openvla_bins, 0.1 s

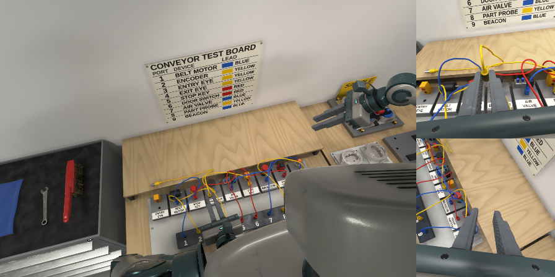R 398 -57 811, -49 29 82, 33 -81 49, 30. L 9 225 840, -26 -52 81, 95 -29 11, 13. Base. Camera 1861, -6 -54 -84

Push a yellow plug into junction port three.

128 128 128 128 128 128 59 130 144 130 125 127 124 0 128 128 128
